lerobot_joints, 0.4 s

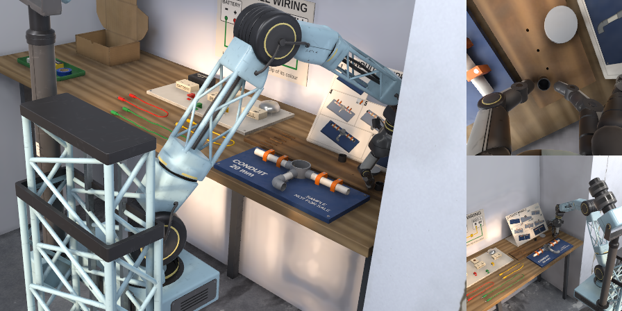R joints 18 27 0 93 13 56 5, 753 -162 41, 13 16 -98, 87 -50 4, 36, tips 0 -31 176, 30 125 157, 0 28 178, -30 125 156. Torso joints 296. Base. Camera -760 -1022 896, 66 62 -43, 71 -71 5
{"j1.pos": 17.6, "j2.pos": 27.5, "j3.pos": 0.2, "j4.pos": 93.1, "j5.pos": 13.4, "j6.pos": 55.6, "j7.pos": 4.9, "grip.pos": 23, "thumb_x.pos": 0.0, "thumb_y.pos": -30.6, "thumb_z.pos": 176.1, "index_x.pos": 30.3, "index_y.pos": 125.1, "index_z.pos": 156.6, "middle_x.pos": 0.0, "middle_y.pos": 28.3, "middle_z.pos": 177.9, "ring_x.pos": -30.3, "ring_y.pos": 125.1, "ring_z.pos": 156.5, "t1.pos": 295.7, "forward.pos": 0.0, "left.pos": 0.0, "turn_left.pos": 0.0}

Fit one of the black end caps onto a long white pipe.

{"j1.pos": 17.6, "j2.pos": 27.4, "j3.pos": 0.2, "j4.pos": 93.1, "j5.pos": 13.4, "j6.pos": 55.6, "j7.pos": 4.9, "grip.pos": 15, "thumb_x.pos": 0.0, "thumb_y.pos": -23.2, "thumb_z.pos": 176.1, "index_x.pos": 30.3, "index_y.pos": 125.3, "index_z.pos": 156.8, "middle_x.pos": 0.0, "middle_y.pos": 22.2, "middle_z.pos": 177.9, "ring_x.pos": -30.3, "ring_y.pos": 124.8, "ring_z.pos": 155.9, "t1.pos": 295.7, "forward.pos": 0.0, "left.pos": 0.0, "turn_left.pos": 0.0}
